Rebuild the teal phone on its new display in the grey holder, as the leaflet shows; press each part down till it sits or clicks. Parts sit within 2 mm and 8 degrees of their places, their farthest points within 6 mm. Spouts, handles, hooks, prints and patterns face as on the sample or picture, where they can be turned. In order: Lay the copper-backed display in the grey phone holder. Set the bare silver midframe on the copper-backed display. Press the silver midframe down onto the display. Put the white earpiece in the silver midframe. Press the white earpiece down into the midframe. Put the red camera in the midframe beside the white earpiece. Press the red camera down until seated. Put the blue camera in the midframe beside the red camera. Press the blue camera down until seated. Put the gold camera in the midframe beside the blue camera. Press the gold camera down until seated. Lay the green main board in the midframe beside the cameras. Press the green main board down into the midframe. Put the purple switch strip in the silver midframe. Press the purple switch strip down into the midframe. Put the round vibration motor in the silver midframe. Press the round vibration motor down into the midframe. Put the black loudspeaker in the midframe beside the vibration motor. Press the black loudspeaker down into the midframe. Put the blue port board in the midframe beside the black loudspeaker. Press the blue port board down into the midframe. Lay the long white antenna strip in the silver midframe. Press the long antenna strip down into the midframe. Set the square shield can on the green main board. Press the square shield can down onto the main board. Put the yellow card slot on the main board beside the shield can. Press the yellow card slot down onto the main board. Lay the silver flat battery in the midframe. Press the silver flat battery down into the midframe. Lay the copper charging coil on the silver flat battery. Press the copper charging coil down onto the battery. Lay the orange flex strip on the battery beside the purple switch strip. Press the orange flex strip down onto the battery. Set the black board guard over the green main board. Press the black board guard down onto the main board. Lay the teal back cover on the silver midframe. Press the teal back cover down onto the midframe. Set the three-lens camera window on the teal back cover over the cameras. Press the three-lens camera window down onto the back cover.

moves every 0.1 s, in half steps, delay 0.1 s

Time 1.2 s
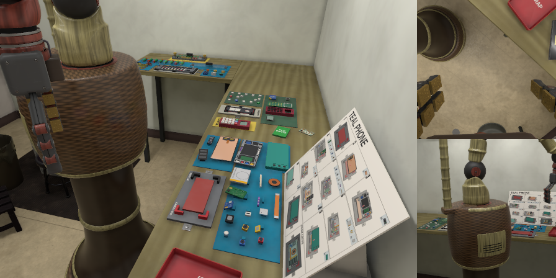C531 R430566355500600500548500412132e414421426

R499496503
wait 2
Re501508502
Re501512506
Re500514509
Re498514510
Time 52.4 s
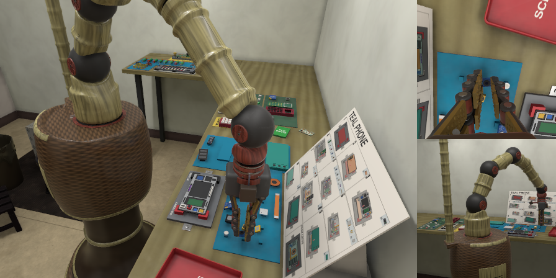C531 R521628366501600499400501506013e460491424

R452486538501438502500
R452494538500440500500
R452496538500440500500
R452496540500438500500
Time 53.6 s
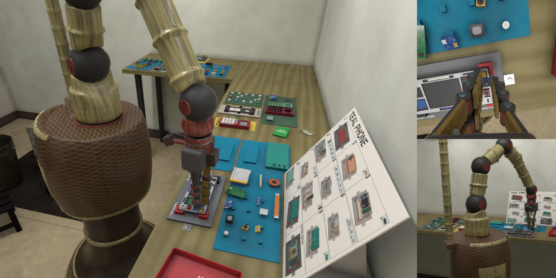C531 R494626389501600500468500405013e445477437

R492510506
hold
R496496502
hold
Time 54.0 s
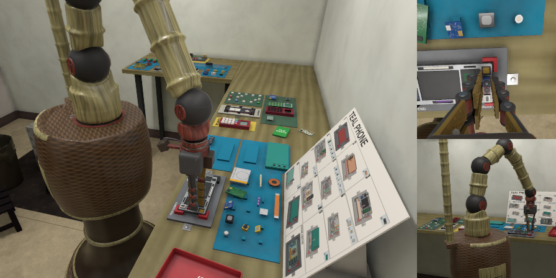C531 R492629391500600500477500403013e445477437

hold
R498502501499500498500
R498508501498498496500
R496510502
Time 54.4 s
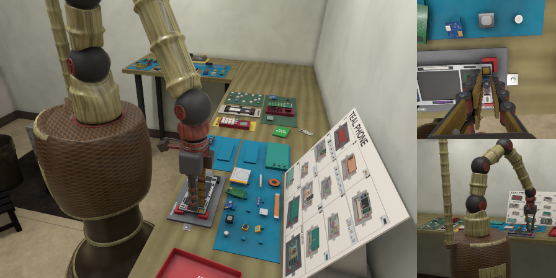C531 R492629390501600500477500403013e445478436

R496508500
hold
R498500501
hold
hold
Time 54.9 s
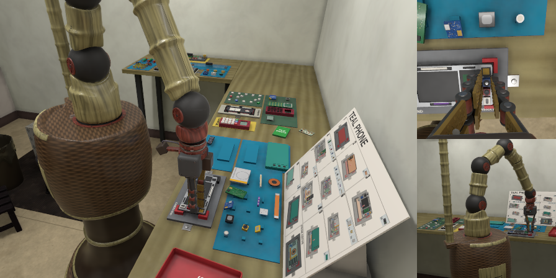C531 R492631390502600499478499403013e445478436

R498498501500500500510
R497496499500500500507
hold
hold
hold
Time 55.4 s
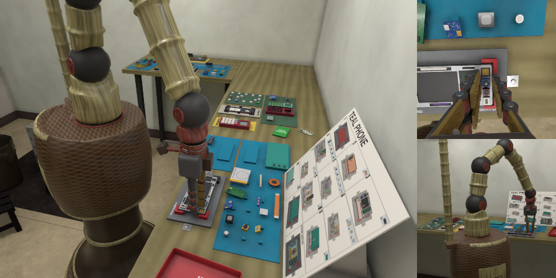C531 R492631390502600499478499403020e445478436

R496494502
R496486502
R496478502
R498480501
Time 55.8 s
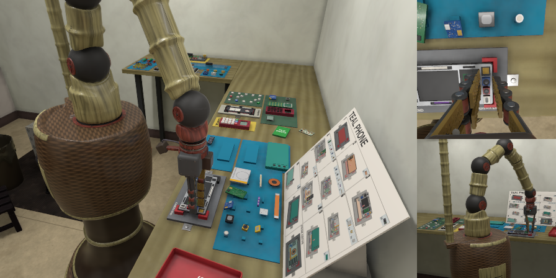C531 R492630390502600499478499403020e445478436

hold
hold
hold
hold
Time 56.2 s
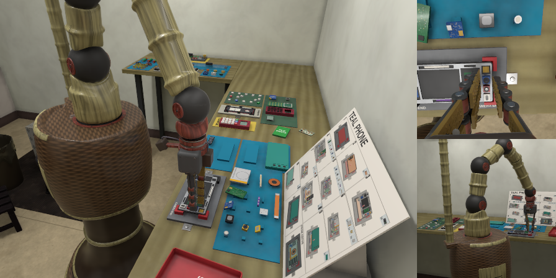C531 R492628390502600499478499403020e444477437

R499496503503500501480
R500496504506502499500
R501498506509502500500
R499498507509502500500
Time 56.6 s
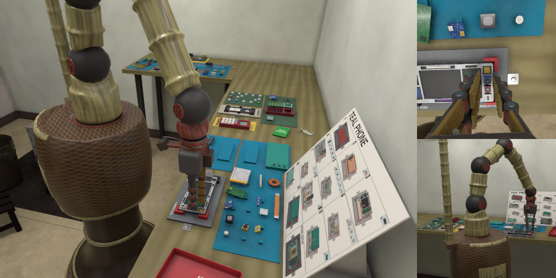C531 R492628391502600502477502403020e444477437

R498500505506500499500
R499502503506500499500
R499504503
R498508501
